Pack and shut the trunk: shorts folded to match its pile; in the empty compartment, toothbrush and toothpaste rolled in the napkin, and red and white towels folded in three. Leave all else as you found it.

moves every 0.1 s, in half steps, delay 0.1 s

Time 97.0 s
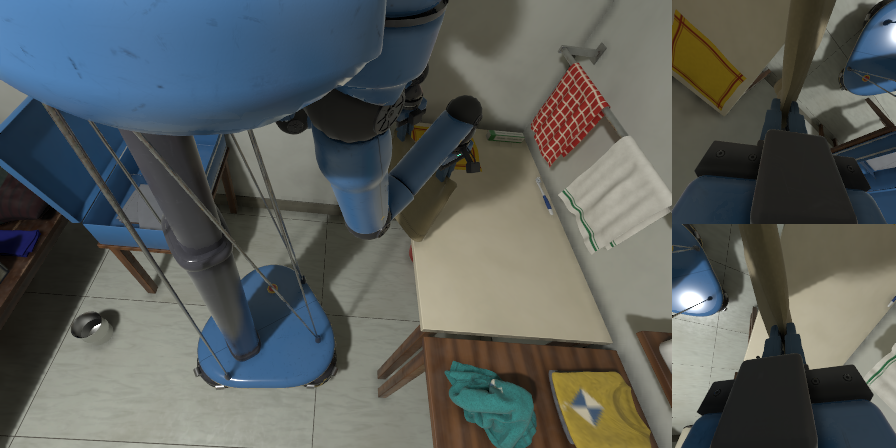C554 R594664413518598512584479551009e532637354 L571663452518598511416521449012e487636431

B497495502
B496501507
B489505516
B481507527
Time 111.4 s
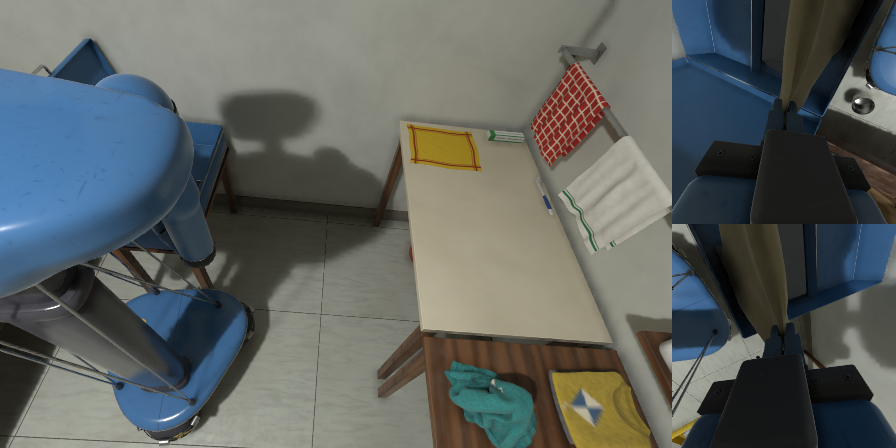C554 R367726437501589545503455589009e424713372 L321726439496589545497545411008e314711342

R498512492495502498500 L496514493496500500500
R496526487488502499500 L494528487489500501500
R496530496485500501500 L494530496485500501500
R500530509482500500500 L497528508481500503500
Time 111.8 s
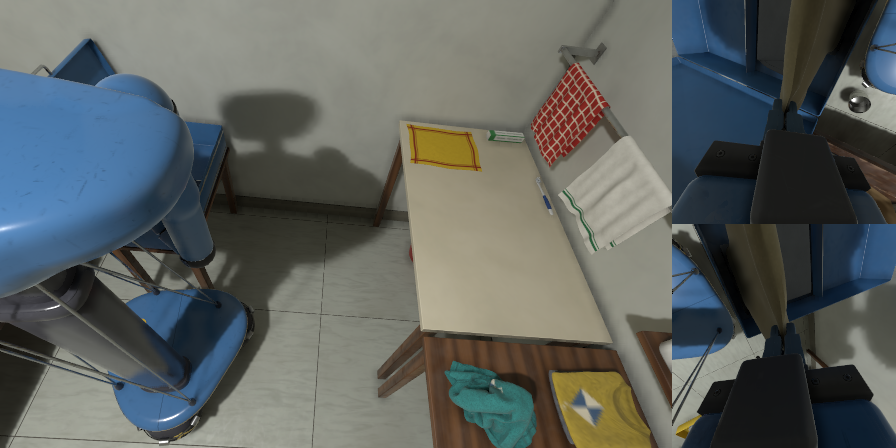C554 R366730436502592540503460592009e424713373 L321730437496591540497540409008e314711343

R503530514482500500500 L501528515481500503500
R503528514482500500500 L501530515484498504500
R501526515485500501500 L501526515486498503500
R502524517489500501500 L501522515487500502500
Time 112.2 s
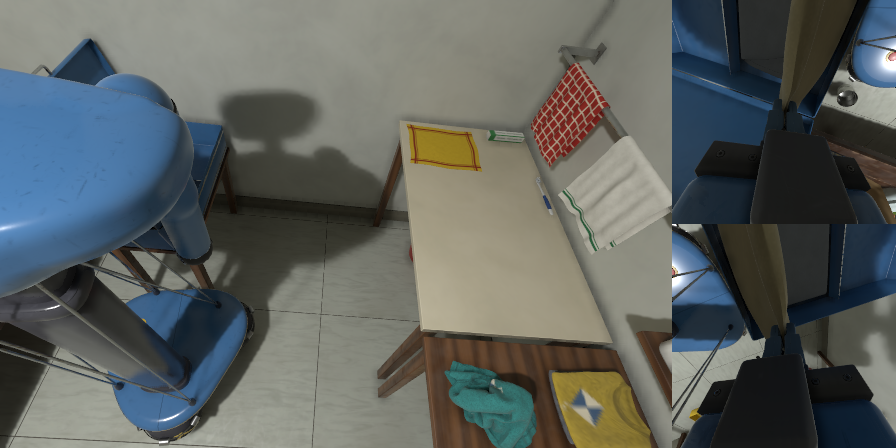C554 R366737439501596527504473596009e420713376 L321737441494596528497527404008e315713353

R502522517491500500500 L500522518490500503500
R501522520489500501500 L501524520490500503500
R501524520489500501500 L501522520490500503500
R501522520491500500500 L498522519490500503500
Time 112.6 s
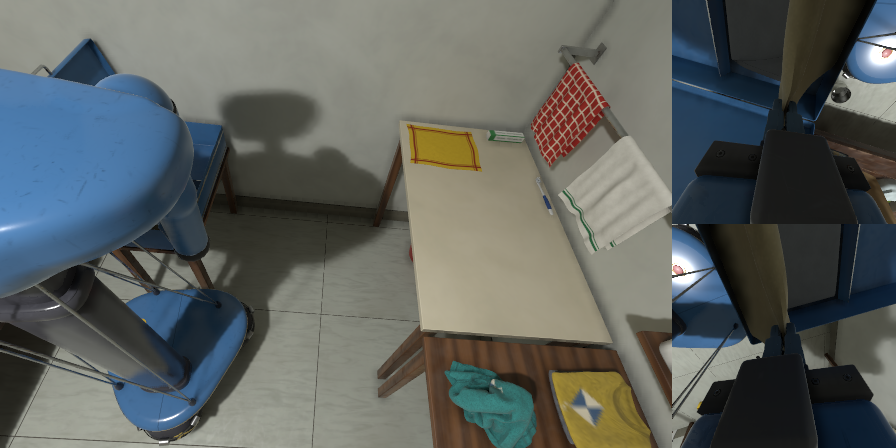C554 R367742443501598519504481598009e418713379 L321742445493598520496519402008e316713360

R501520520493500499500 L499520521492500502500
R502518521493500499500 L500518522495500503500
R503516523496500500500 L500516522496500502500
R503516523496500500500 L500516522496500502500
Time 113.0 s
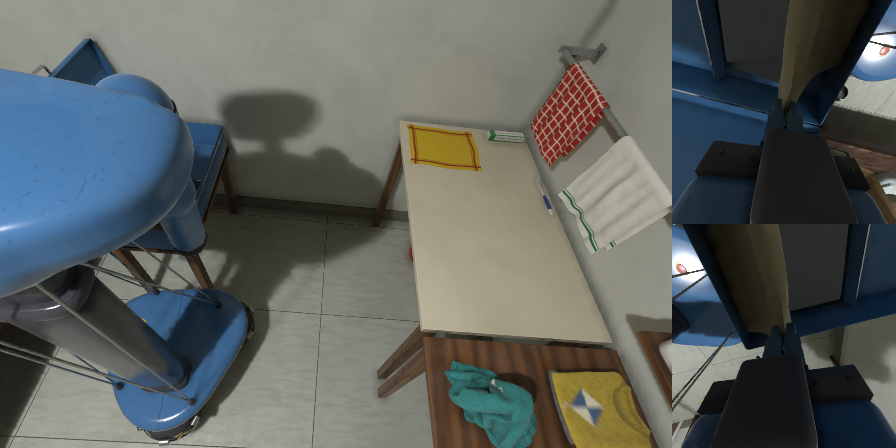C554 R367747448501599513504487599009e416712382 L321747450491599514496514401008e317713367

R502516521496500500500 L500516522496498502500
R502516521496500500500 L501518524496500502500
R503518523 L501518524496500502500
R502516521497500499500 L500514522496500502500
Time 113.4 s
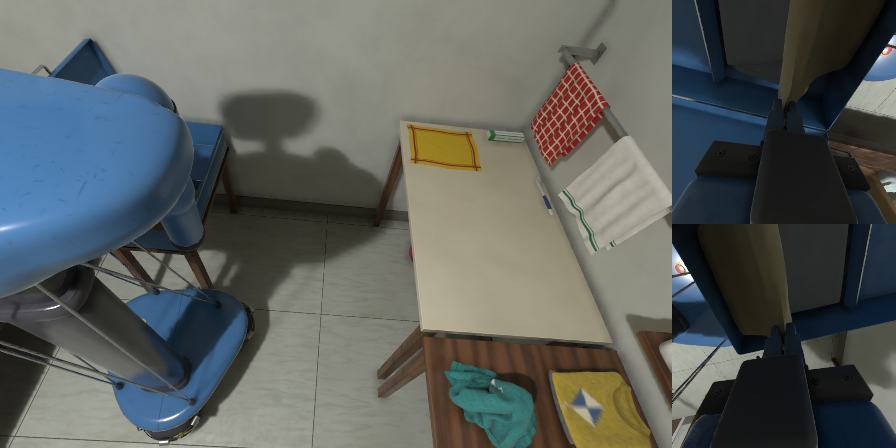C554 R367751453501599510504490599009e414712386 L321751455490599511496510401008e318713372

R500508513 L499508512
L499502503
L499500498500500500500
hold
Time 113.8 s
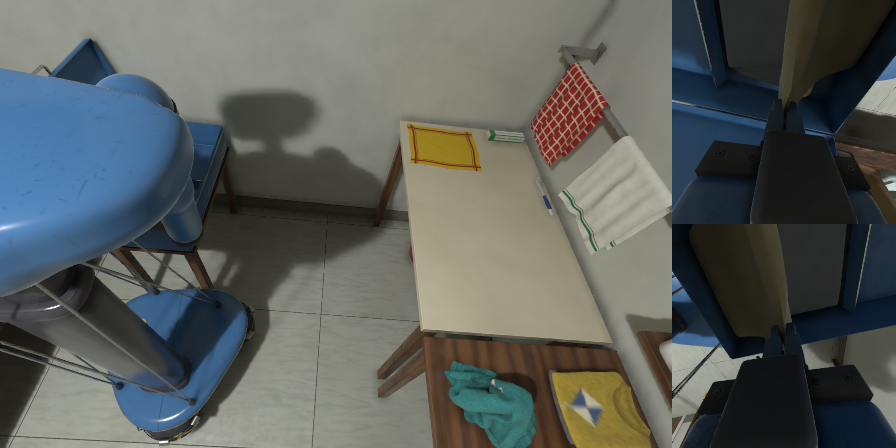C554 R367753456501600509504491600009e413711387 L321753457490599509496509400008e318712374

R502500499 L500498500
hold
hold
hold
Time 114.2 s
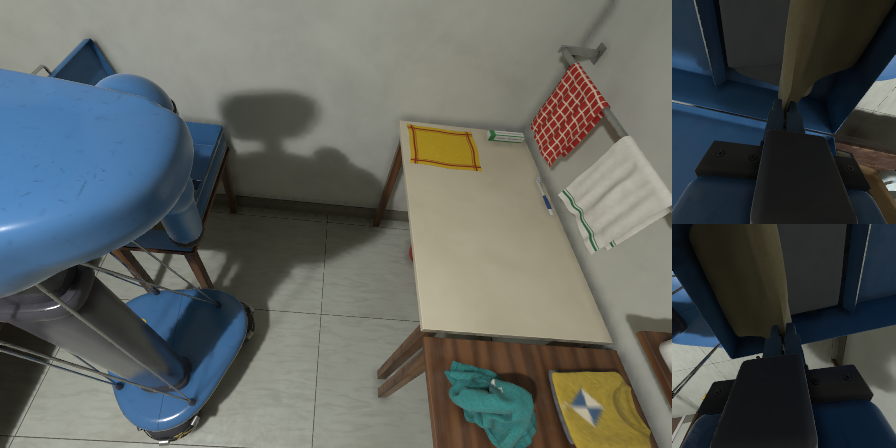C554 R367753456501600509504491599009e413711387 L321753457490599509496509400008e318712374

hold
hold
hold
hold
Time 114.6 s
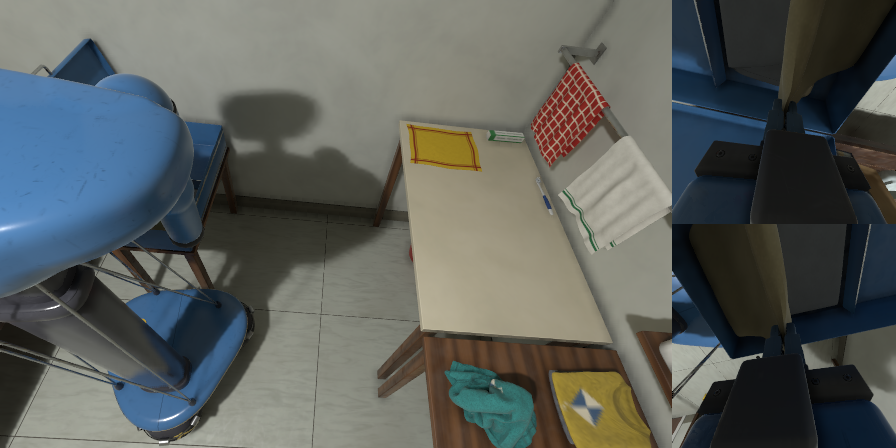C554 R367753456501600509504491599009e413711387 L321753457490599509496509400008e318712374

hold
R502504513498500501500 L500504513498500501500
R502510526 L500510527
R500512531497500499500 L500512531498500501500
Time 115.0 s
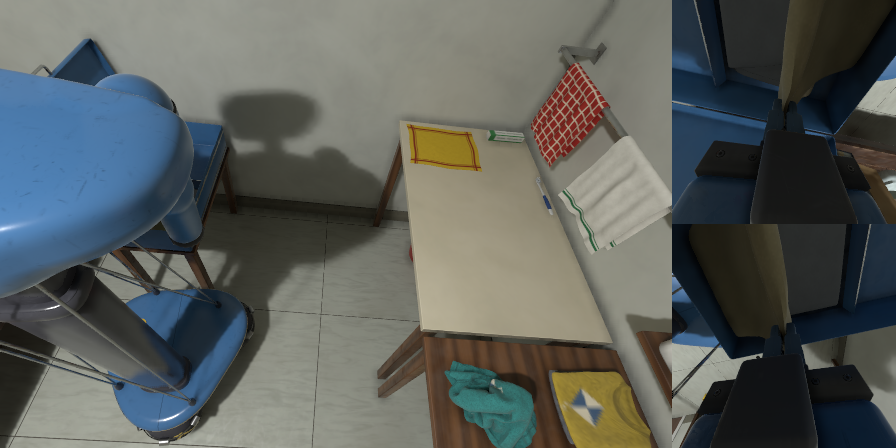C554 R367753457501600509504491600009e412711389 L321753459490599509496508400008e318712377

R502510530497500499500 L500512531496500502500
R502510530498500501500 L501512529
R502510530498500501500 L501510529499500503500
R502510530497500499500 L502510530499500503500
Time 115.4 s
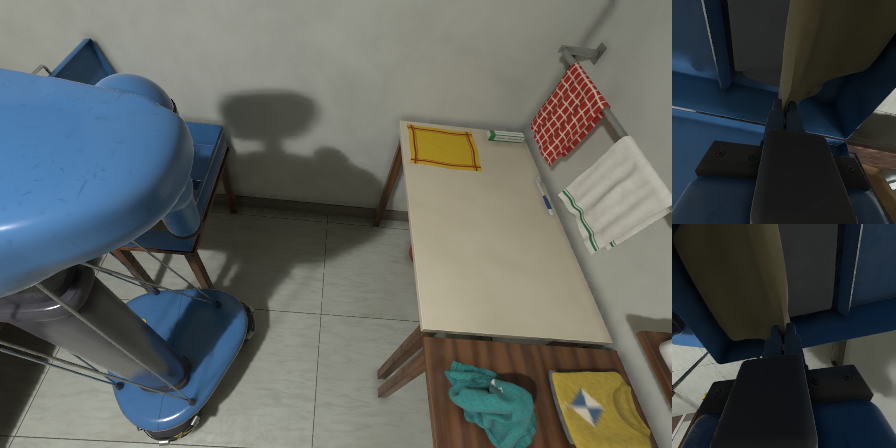C554 R367756464500600507504493600009e410709395 L322756466489599507496506400008e319710385

R502512530 L502512530
R501514529 L500514527498500501500
R503518523498500501500 L499516525
R502518521 L499520521499498503500
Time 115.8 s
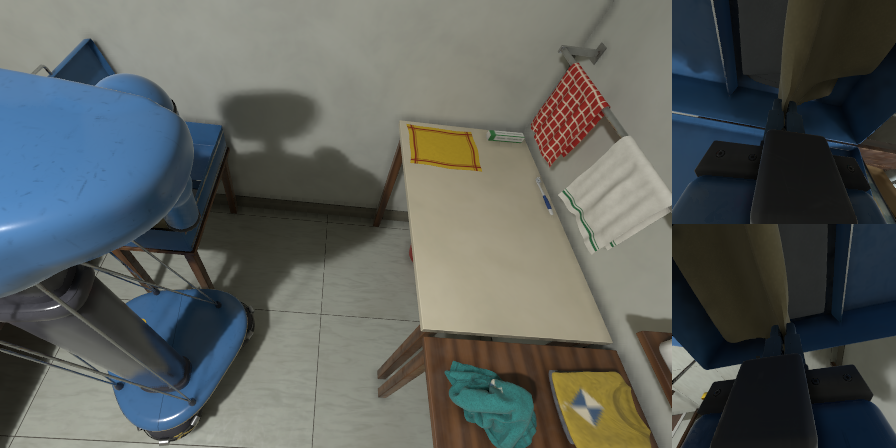C554 R368760471501600505504495600009e408707400 L322760473488599505496505400008e320709391

R501520520 L501520520
R502520521 L502520521
R502520521 L500518522
R502518521 L499520521499502503500
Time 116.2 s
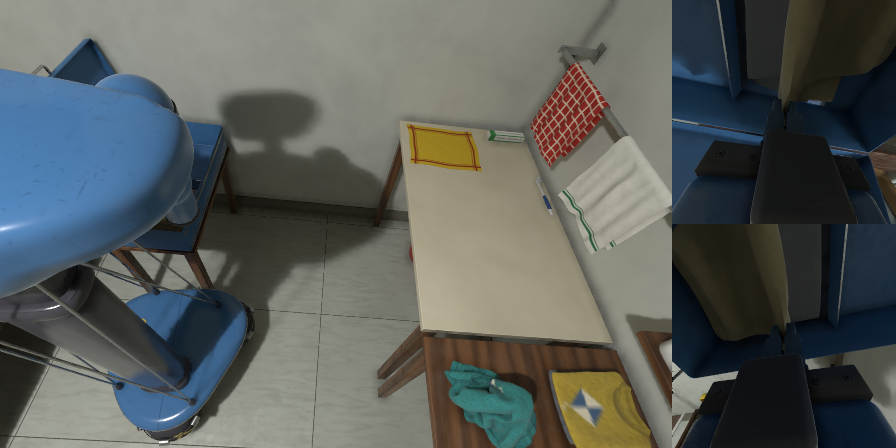C554 R368765476500600504504496600009e406706404 L322764477487599505497504400008e320707396

R501516520497500499500 L499518521
R501510511 L500510513
R500502504
hold
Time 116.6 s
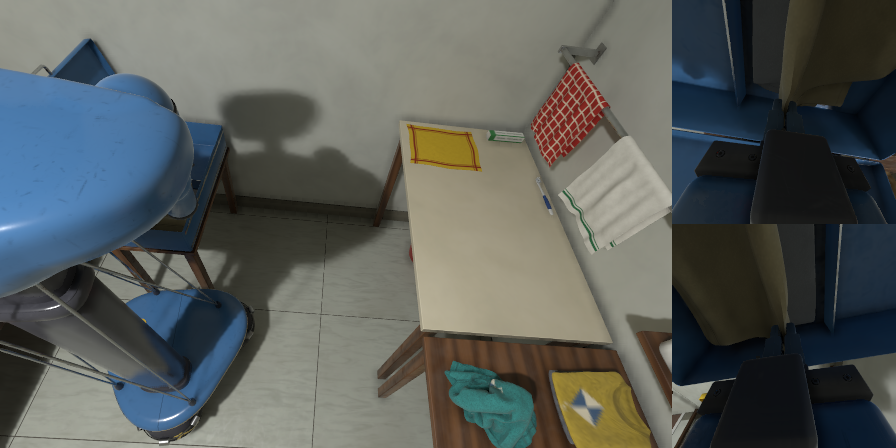C554 R368768479501600503504497600009e405704407 L322768481486599504496504400008e321705399

hold
R502512508 L499512507
R502524517 L500524518
R502526521 L502528521
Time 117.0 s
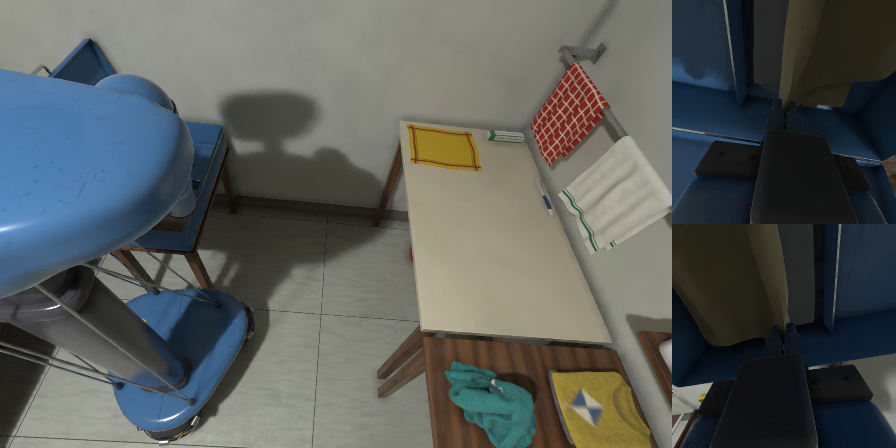C554 R368769480501600503504497600009e405704408 L322769482486599505496504400008e321705400

R502526521 L500526522
R501526520 L501526520
R501524520 L501524520
R503526519 L501526520
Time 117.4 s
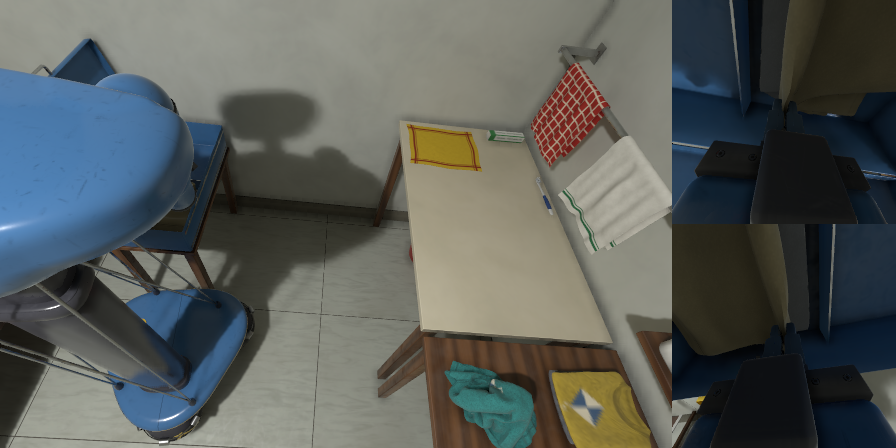C554 R368775485501600503504497600009e403701413 L322775486486599504496504400008e322702406

R501526520 L499526521
R500524518 L500524518
R501524515 L500524513
R502524513 L499524512500500500500
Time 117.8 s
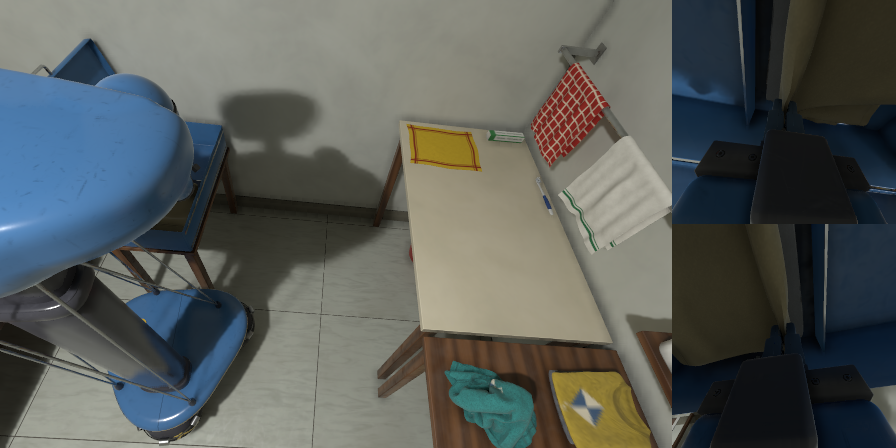C554 R368782489501600503504497600009e400696421 L323782491486599504496504400008e322697414

R502522513 L500524513
R502524513 L501524515
R502524513 L500522513
R502514508 L499512507
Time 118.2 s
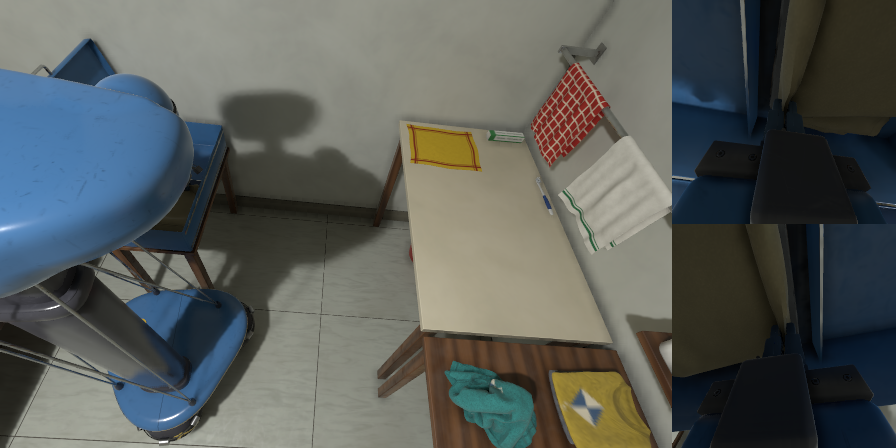C554 R368788492501600503504497600009e397689429 L323788494486599504496504400008e323689424

R501504502
hold
hold
hold
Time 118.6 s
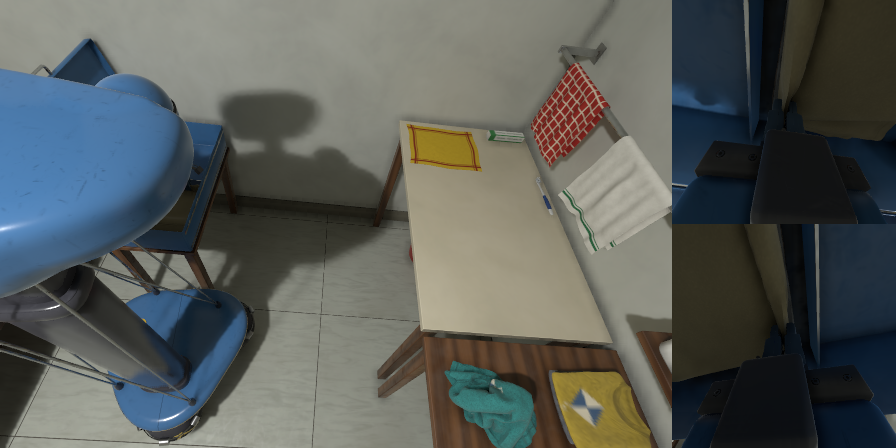C554 R368788493501600503504497600009e397687430 L323788495486599504496504400008e323689424

R501502497500500500525 L500502500500500500526
R501502497
hold
hold
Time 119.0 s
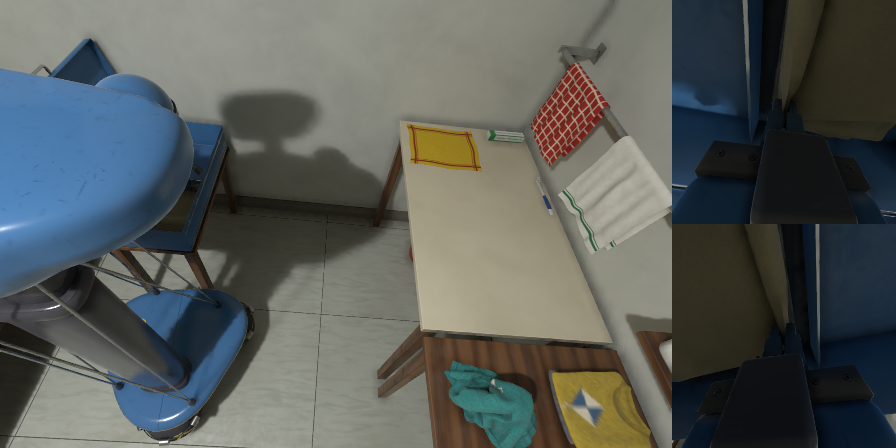C554 R368788493501600503504497600019e397688429 L323789495486599504496504400008e323689424

hold
hold
L500498500
hold
hold
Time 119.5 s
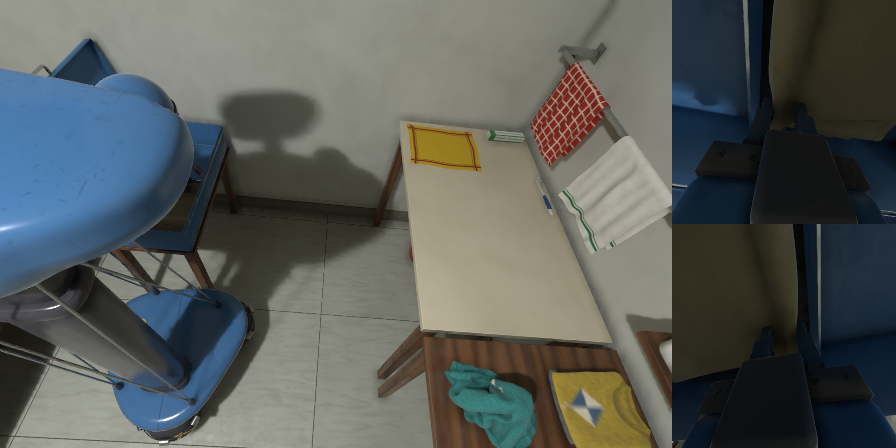C554 R368789493501600503504497600034e397688429 L323789495486599504496504400034e323689424

hold
R500492500 L500490500
R499472503 L501472502
R501458502 L501460502
R501454502 L500454500
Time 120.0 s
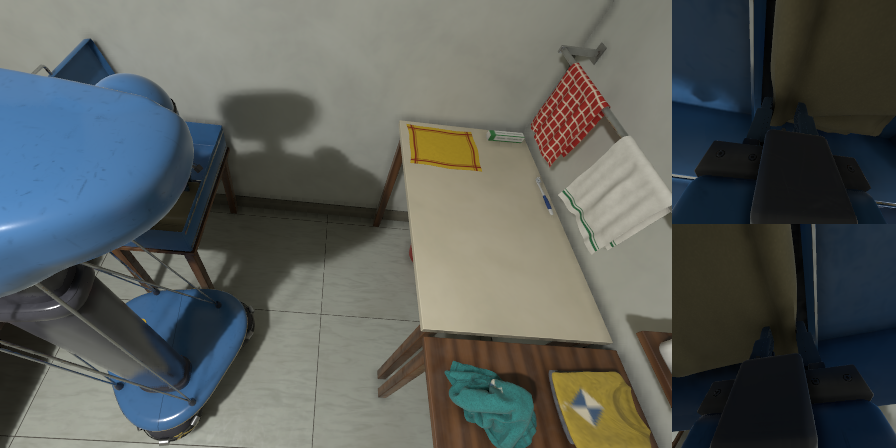C554 R368783493501600503504497600034e399692425 L323783495486599504496504400034e323693420

R503454492 L501454493
R503452474503500501500 L502454477
R506452459 L504452462502500499500
R508450453502500499500 L505450457504500498500
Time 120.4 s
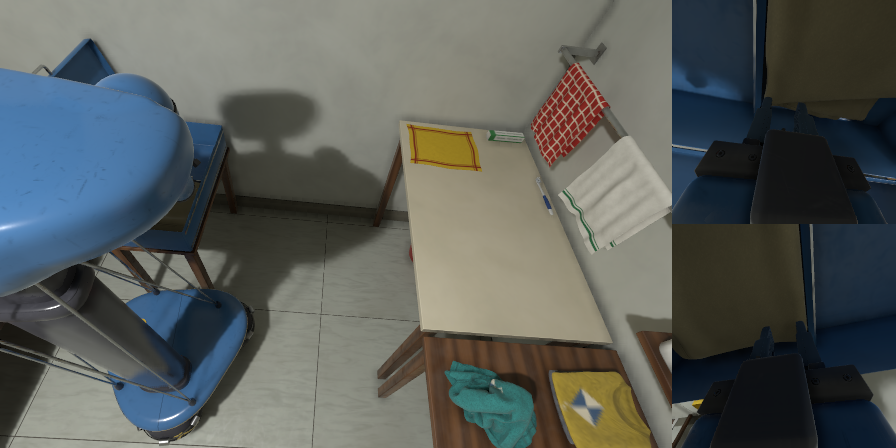C554 R369773489500600505504495600034e404700415 L323773491487599505496505400034e322700409

R508450453504500498500 L505450457504500498500
R506452454 L506452459
R506452454502500499500 L506452459502500499500
R506452454503500501500 L506450459
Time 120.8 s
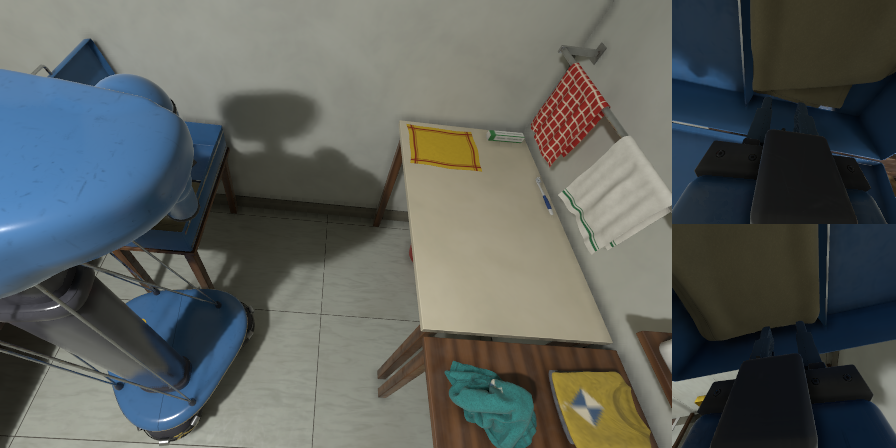C554 R371763480501600507504493600034e407705406 L324763482488599508496507400034e321705400

R506452454503500501500 L506450459502500499500
R506450454502500499500 L505450460504500498500
R506450454502500499500 L504452458
R507450456502500499500 L505452460501500497500
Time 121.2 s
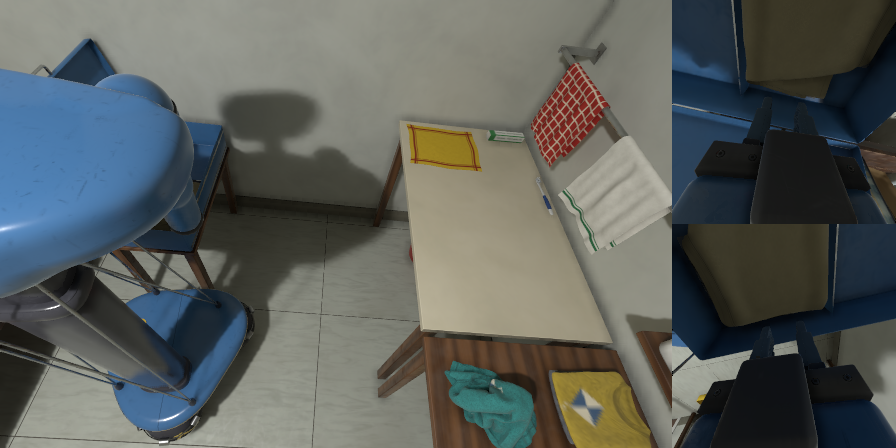C554 R372752469500600510504490599034e410709397 L325751473489599510496510401034e321709391

R505462466 L505462469
R502482481 L503482483
hold
R501500502500500500500 L501500502500500500500
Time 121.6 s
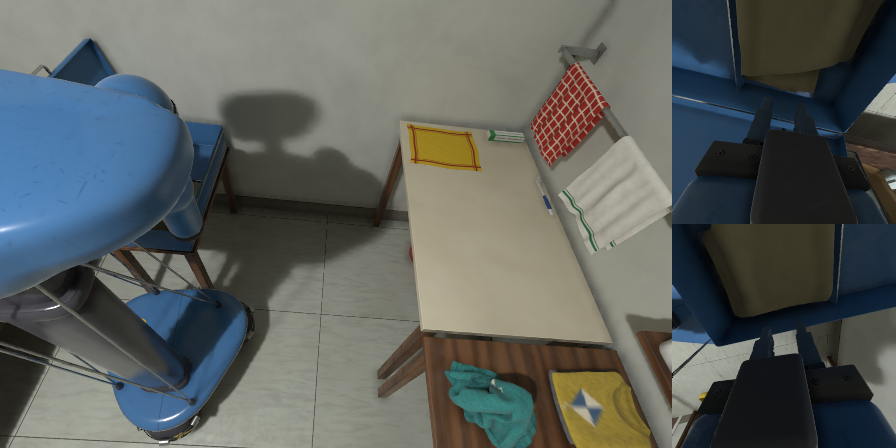C554 R373745463501599511504489599034e412710392 L326745467490599511496510401034e320710386

L501500502
R500500500 L498510492499500498526
L495534471496500496500
L494550456493500495500
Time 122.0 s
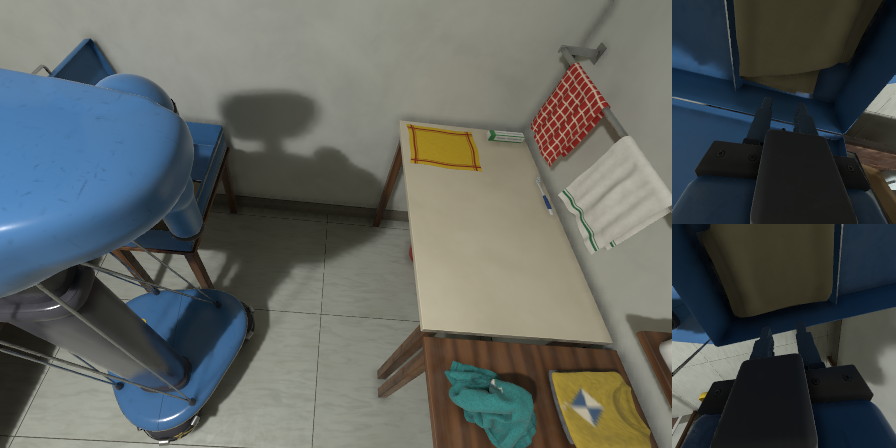C554 R373745464501599511504489599034e412710392 L326749465492599509496509400035e319711383

L492556453493500495500
L493556454495500494500
L493556454495500494500
L493554454492500493500
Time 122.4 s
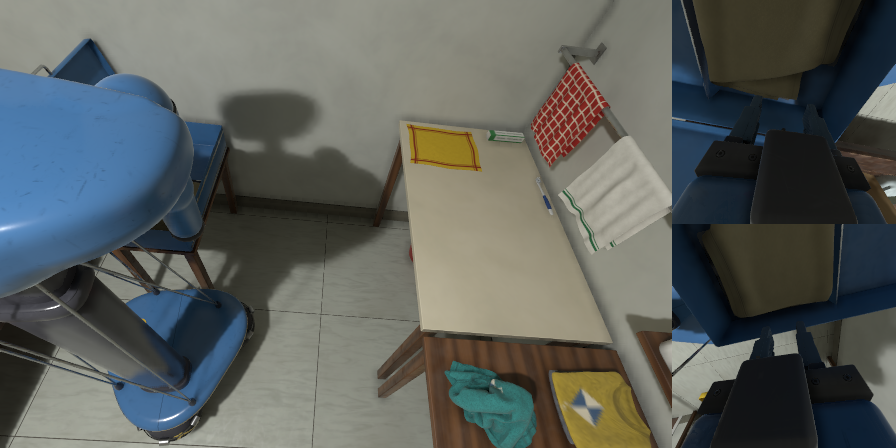C554 R373745464501599511504489599034e412710392 L324761455496600504497504400060e318713373

L493554454492500493500
L495558462496500496500
L495562480
L496564496
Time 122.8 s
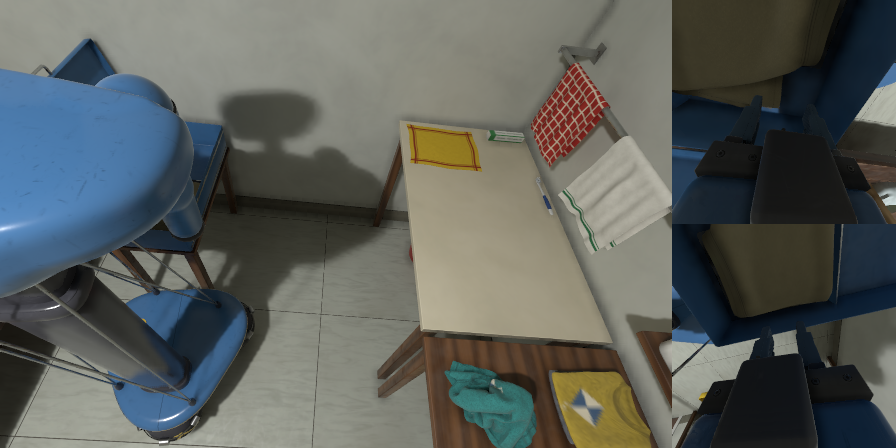C554 R373745464501599511504489599034e412710392 L323775447500600500497500400060e317713367

L494564501
L496552502
L498524501500500500500
hold
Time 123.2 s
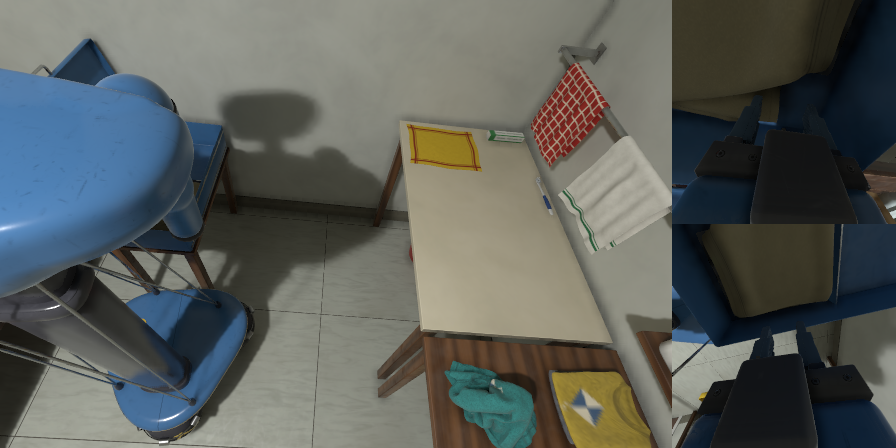C554 R373745464501599511504489599034e412710392 L322785447500600500497500400060e317713369

hold
hold
R513496500 L511486495500500500460
R529494499 L522472491500500500460
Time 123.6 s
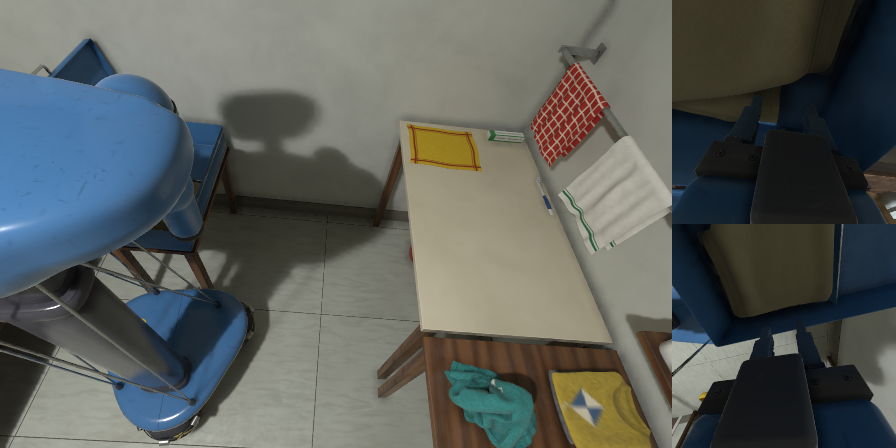C554 R374745464501599511504489599034e413710391 L323784447500600500497500400060e317713368

R534494496 L524466490500500500460
R532494497 L526468489
R529494499 L537484493499500498461
R524494499 L549498496
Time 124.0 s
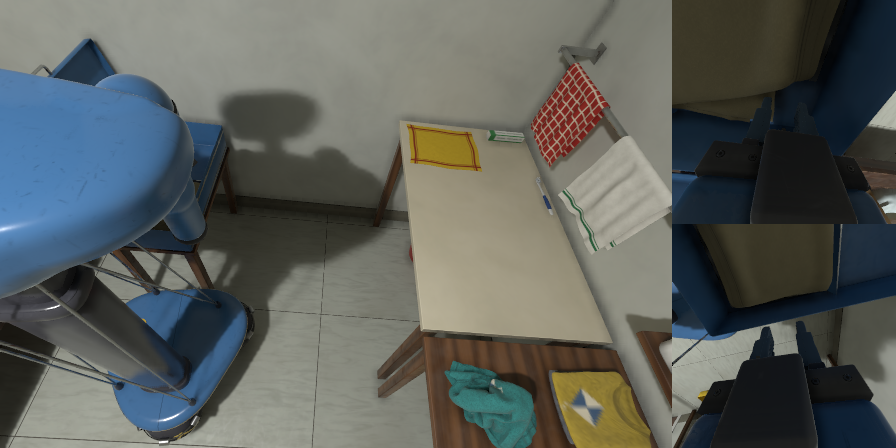C554 R381744463500599511504489599034e415711389 L329778445500600500497500400020e317713366

R522494500 L554504496
R520494499 L549508496
R513498498 L530516498
L511522499
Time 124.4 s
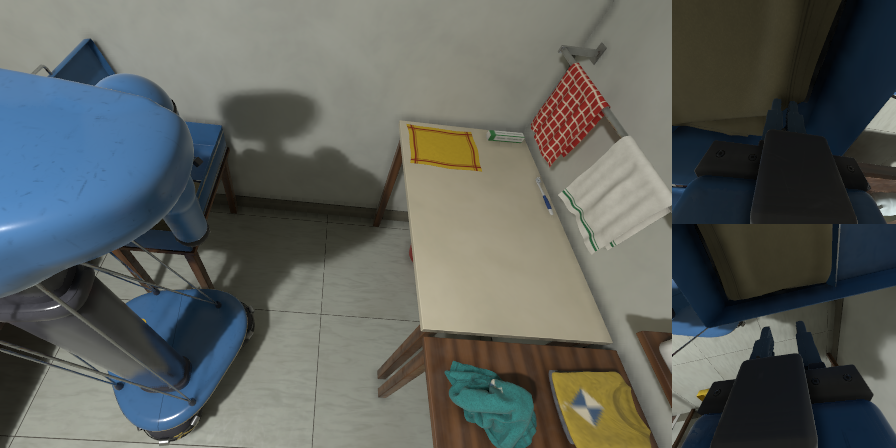C554 R386743463500599511504489599034e417711388 L339780444500600500497500400010e318713368

R500500500 L502526499
L500526500
L500526500
L500526500
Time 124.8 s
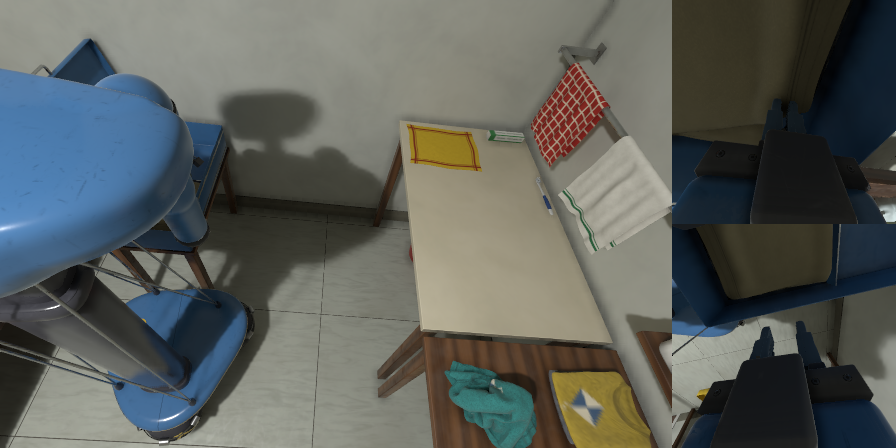C554 R385743463501599511504489599034e417711388 L339786444500600500497500400010e318713368

L502526499
L502528499
L500528500
L500526500
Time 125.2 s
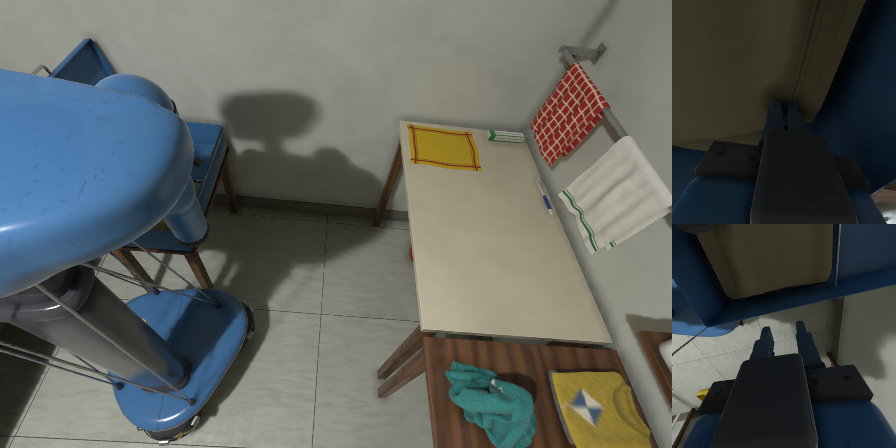C554 R386743463501599511504489599034e417711388 L340792444500600500497500400010e319713370

L499522498
L499520498
hold
hold
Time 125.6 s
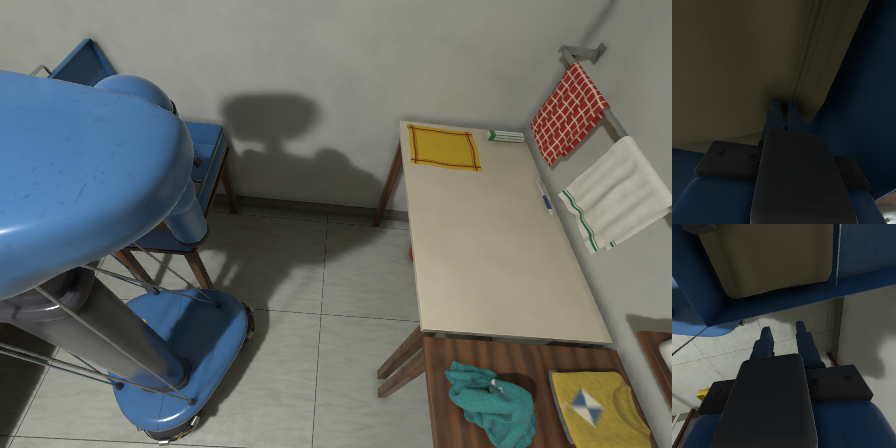C554 R386743463501599511504489599034e417711388 L340792444500600500497500400010e319713370

hold
hold
R500500504
R501500506
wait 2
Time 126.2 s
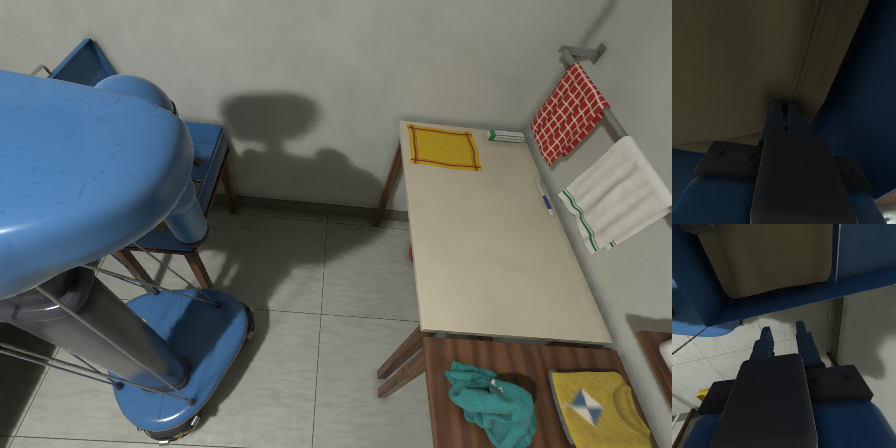C554 R386742463500599511504489599034e417711389 L340792444500600500497500400010e319713370

hold
L500492500500500500540
L500462500
R499500503 L500442500
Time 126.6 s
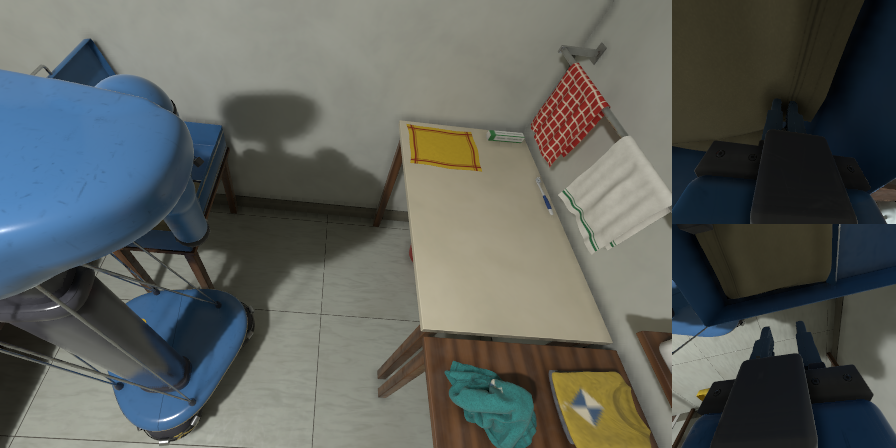C554 R386743464501599511504489599034e417712389 L340788444500600499497499400010e318713369

L498432501503500501500
L487428515505500502500
L478426531508500503500
L472426538509500504500
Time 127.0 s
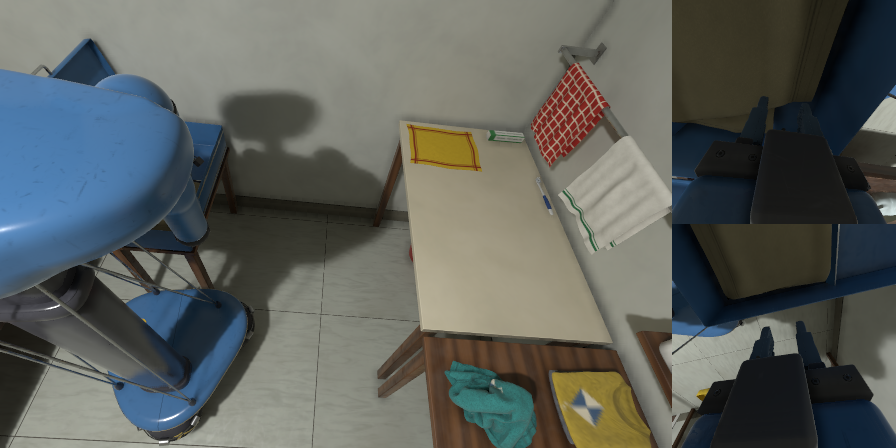C554 R386743463501599511504489599034e416711389 L337772447499600503497503400050e318713368

L471426537509500504500
L473428536509500504500
L473428536507500505500
L471426537507500505500
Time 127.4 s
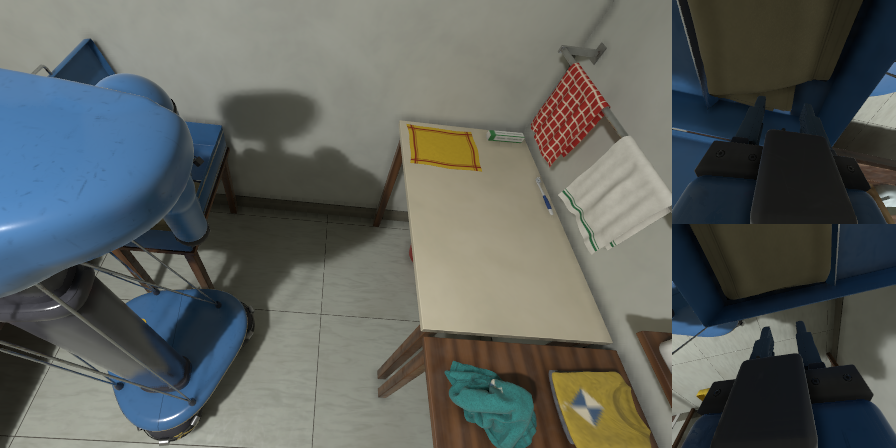C554 R386743464501599511504489599034e416711389 L331756456496599510496510401050e319713373

L474432533509500504500
L484458521
hold
hold
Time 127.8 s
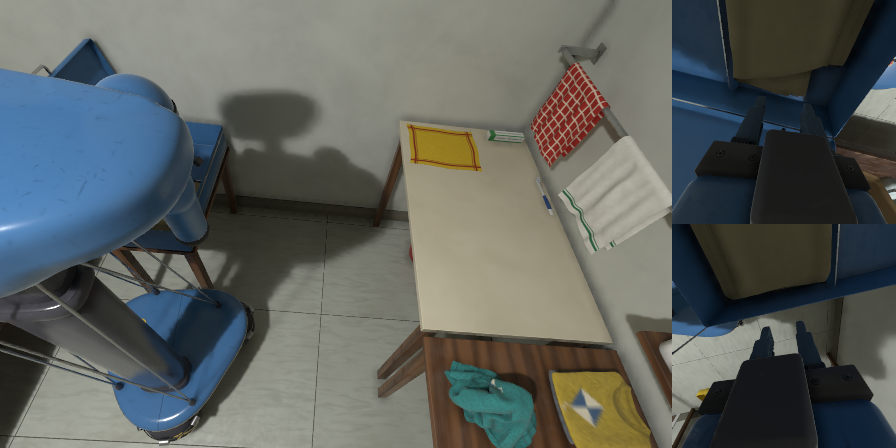C554 R386743464501599511504489599034e416711389 L327746461494599514496514401050e319712377

hold
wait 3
L502502499
hold
hold
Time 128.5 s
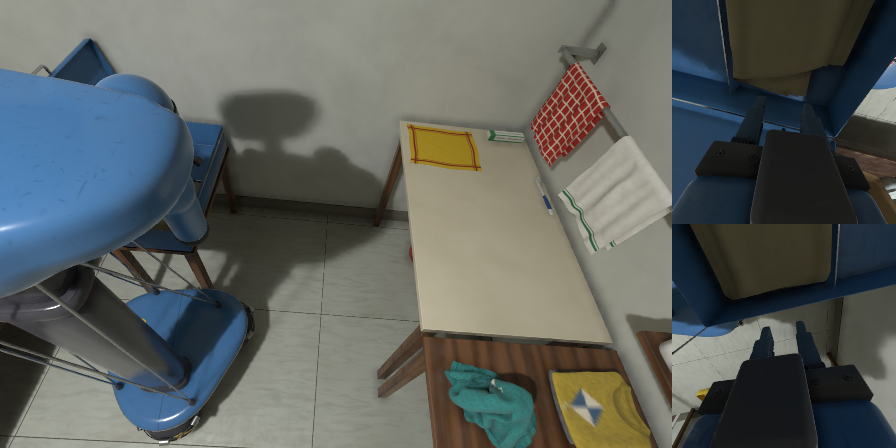C554 R386743464501599511504489599034e416711389 L327747460494599514496514401050e319712377

hold
R500498500 L501496502
R500490500e500490500 L500488500e500490500
R500478500e500478500 L500478500e499478498
R500468500e500468500 L500470500e499468498
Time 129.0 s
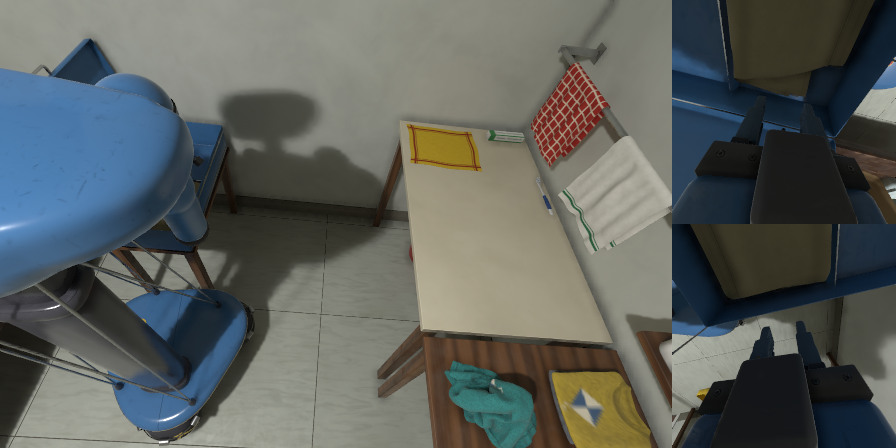C554 R386742464501599511504489599034e416711389 L328745461494599514496514401050e319711377

R499460498e500462500 L500460500e500462500
R499452498e499458503 L500452500e501460502
R500450500e497458504 L500450500e501460502
R500456500e499460503 L499456498e500460500
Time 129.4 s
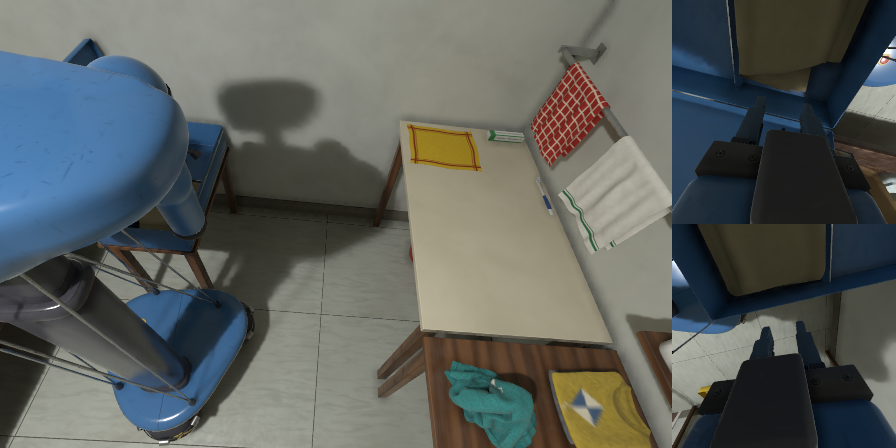C554 R386733463501599511504489599034e416703389 L328736461494599514496514401050e319703377

R500460500e500460500 L500460500e500460500
R500460500e500460500 L500460500e500460500
R500458500e500460500 L500460500e500460500
R500458500e498460501 L500458500e500460500
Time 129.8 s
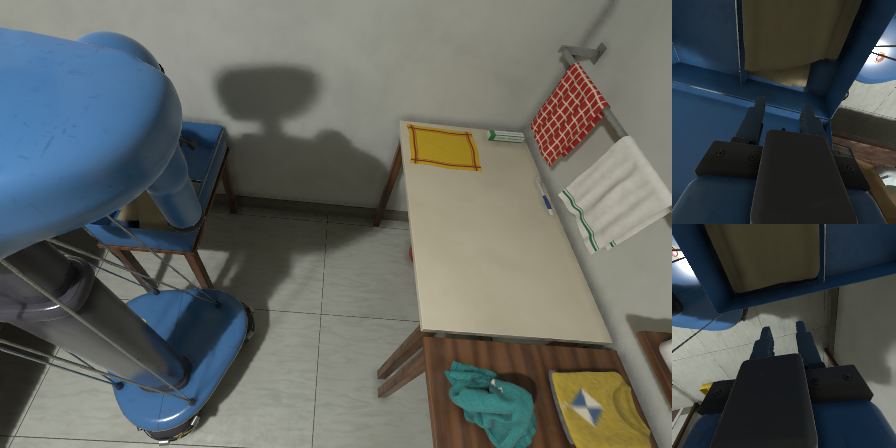C554 R386722464501599511504489599034e416691389 L327726461494599514496514401050e319692378

R500460500e500460500 L500460500e499460498
R500462500e500460500 L500462500e499460498
R500460500e500460500 L499460498e499460498
R500458500e500460500 L499460498e499460498
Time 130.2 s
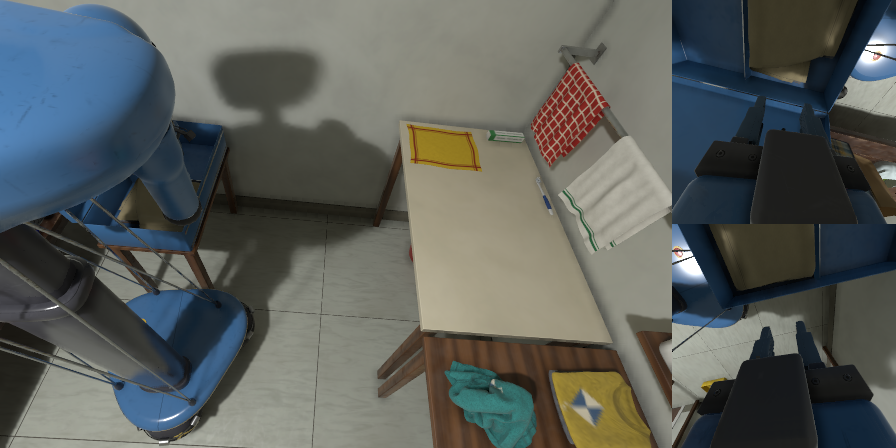C554 R386714464501599511504489599034e416684389 L327718461494599514496514401050e319685378

R500460500e500460500 L500460500e500460500
R500462500e500460500 L500462500e500460500
R500462500e500460500 L500460500e500460500
R500458500e500460500 L500458500e500460500
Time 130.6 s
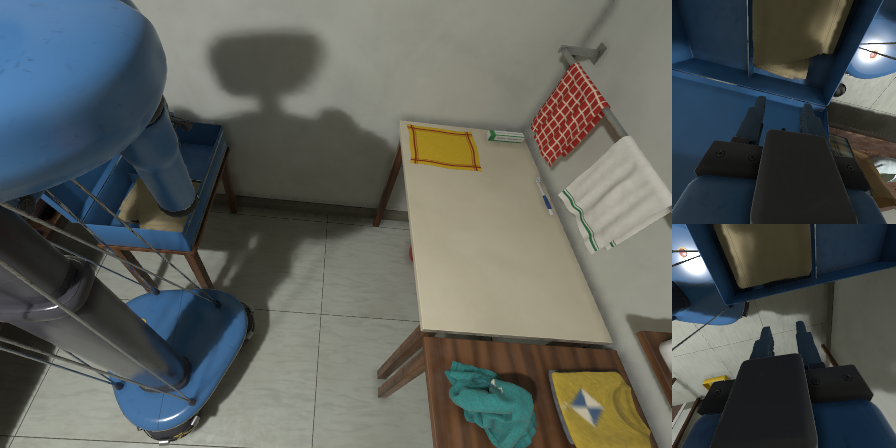C554 R386704464501599511504489599034e416673389 L327708461494599514496514401050e319674378

R500460500e500460500 L500460500e500460500
R500462500e500460500 L502462499e499460498
R501466497e501460497 L502466499e501460497
R501474497e502464495 L500476500e500464496
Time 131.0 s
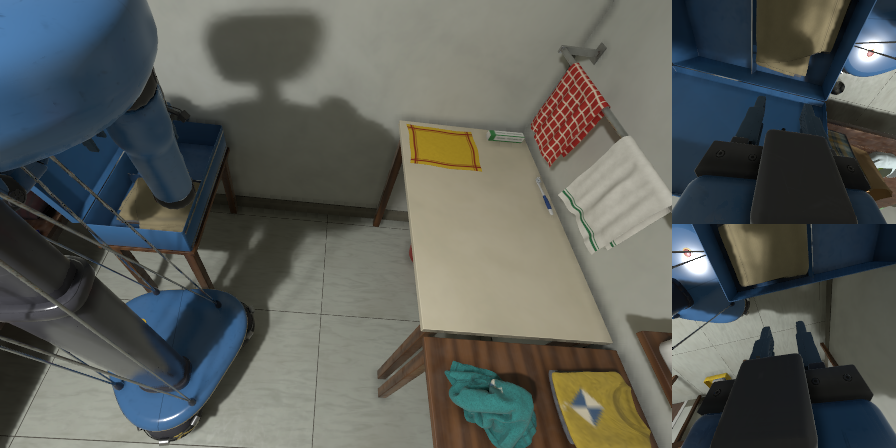C554 R386695464501599511504489599034e416664389 L328699461494599514496514401050e319665377

R500486500e501478497 L500488500e500480496
R500496500 L500494500
hold
hold
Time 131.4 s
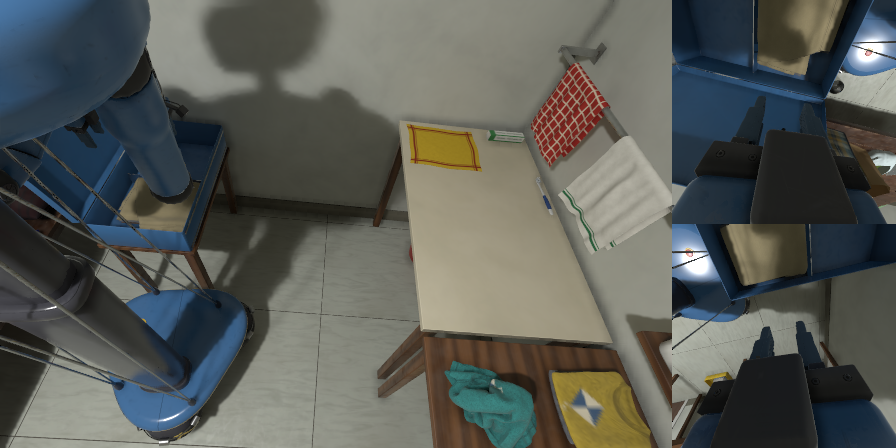C554 R386693464501599511504489599034e417661389 L328697460494599514496514401050e319662377

hold
hold
B500499498
B498494490
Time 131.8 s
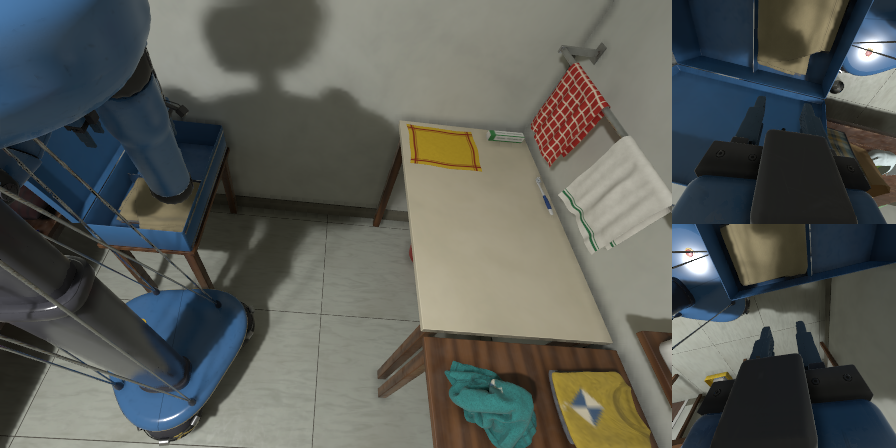C554 R386693464501599511504489599034e417661389 L328697461494599514496514401050e319662377

B495486477
B492479465
B490472454
B488466444
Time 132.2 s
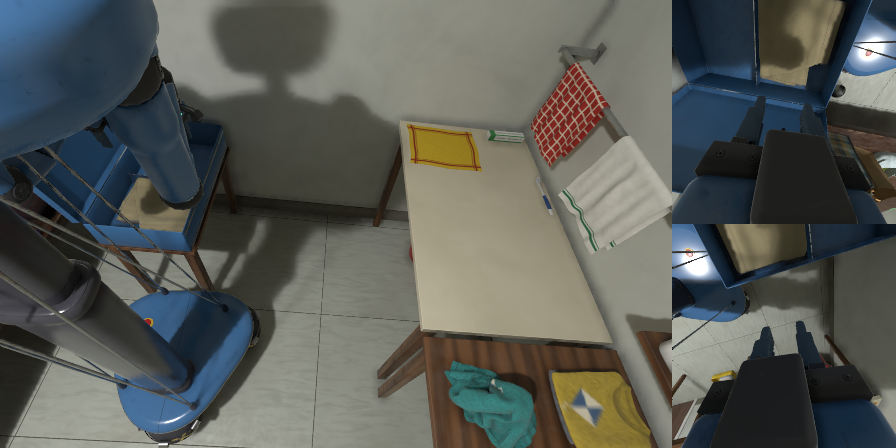C554 R406693459502599510514489598034e430661381 L348697462496599514486514402050e331662380

B486462437
B484460432
B483458427
L498498496 B482457426
